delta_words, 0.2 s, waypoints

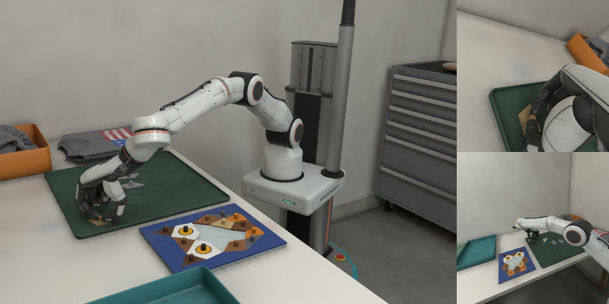R -325 569 1019, -5 100 2, -95 -5 32, 0, tips 25 52 154, 26 81 157, 9 61 96, -14 57 87, -30 57 78. Base. Camera 575, 0 35 94, 100 -1 0

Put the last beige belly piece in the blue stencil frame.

R right 0t501503499i501497499m500500498r500501497l500501498
